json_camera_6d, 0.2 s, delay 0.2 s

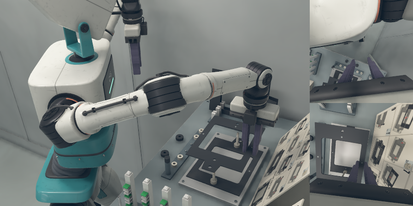R 294 142 1101, 7 84 54, 86 23 -46, 19. L -61 -126 1250, 6 84 54, 2 -54 84, 48. Base. Camera 828, -6 -84 -53
{"right": {"position": [0.294, 0.142, 1.101], "rotation": [0.512, -0.494, 0.703, 0.856, 0.226, -0.465], "gripper": 0.019}, "left": {"position": [-0.061, -0.126, 1.250], "rotation": [-0.998, 0.041, 0.052, 0.022, -0.537, 0.843], "gripper": 0.048}, "base": [0.000, 0.000, 0.000]}

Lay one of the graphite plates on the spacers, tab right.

{"right": {"position": [0.293, 0.152, 1.105], "rotation": [0.527, -0.482, 0.699, 0.847, 0.236, -0.476], "gripper": 0.009}, "left": {"position": [-0.062, -0.126, 1.250], "rotation": [-0.998, 0.041, 0.052, 0.022, -0.538, 0.843], "gripper": 0.048}, "base": [0.000, 0.000, 0.000]}
